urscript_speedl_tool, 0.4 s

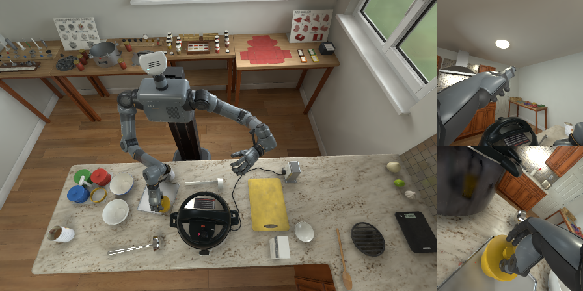R -359 1178 308, 0 100 0, 3 0 -100, 42, tips 17 17 123, 26 76 125, 6 76 125, -15 77 121. L 45 831 391, -87 41 -27, 8 66 74, 0, tips 67 -95 80, 27 -81 105, 6 -85 111, -16 -79 106. Base. Camera 1272, -1 86 51, 100 1 0

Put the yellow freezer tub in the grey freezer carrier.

speedl(in_tool([-0.001, 0.000, 0.002, 0.00, 0.00, 0.00]), a=5) # right
rq_move(154) # right
set_thumb([0.000, 0.007, 0.000]) # right
set_index([0.000, -0.007, 0.000]) # right
set_middle([0.000, -0.010, 0.000]) # right
set_ring([0.000, -0.010, 0.000]) # right
speedl(in_tool([0.000, 0.000, 0.000, 0.00, 0.00, 0.00]), a=5) # left
rq_move(255) # left
set_thumb([0.000, 0.000, 0.000]) # left
set_index([0.000, 0.000, 0.000]) # left
set_middle([0.000, 0.000, 0.000]) # left
set_ring([0.000, 0.000, 0.000]) # left
set_base([0.000, 0.000, 0.000])
